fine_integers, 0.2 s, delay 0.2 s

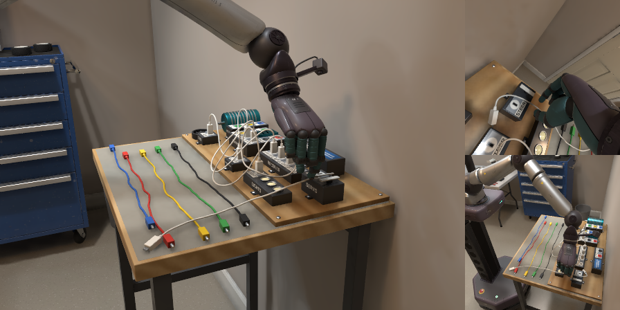R 674 -211 891, 0 0 -100, 6 -100 0, 7, tips 15 31 124, 15 62 125, 6 44 74, -10 40 66, -22 39 59. Base. Camera 265 -842 1190, 36 87 -34, 92 -39 -2
67351,-21100,89073,31401,865,-33,736,1486,3052,12447,1547,6215,12543,629,4360,7415,-1006,4048,6561,-2166,3926,5908,0,0,0

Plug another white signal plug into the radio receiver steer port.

67378,-21204,87519,31402,603,-18,737,1479,3024,12454,1499,6240,12553,620,4346,7410,-1007,4049,6538,-2144,3928,5911,-2,-1,-2
